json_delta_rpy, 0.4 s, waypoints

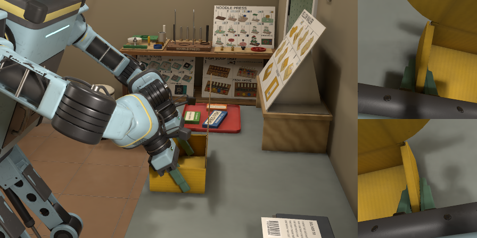R 511 -113 22, 53 1 -85, 3 -100 0, 10. L 503 107 22, 52 1 -86, 2 -100 0, 9. Base. Camera 608 -1146 610, -10 93 -36, 99 11 1

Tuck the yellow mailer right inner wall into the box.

{"right": {"position": {"x": -0.4, "y": 0.1, "z": -9.8}, "rotation": {"roll": -0.3, "pitch": -1.2, "yaw": 0.0}, "grip": 0.24}, "left": {"position": {"x": -0.2, "y": -0.9, "z": -3.7}, "rotation": {"roll": -0.3, "pitch": -1.6, "yaw": -0.5}, "grip": 0.23}, "base": {"forward": -0.1, "left": 0.1, "turn_left": 0.0}}
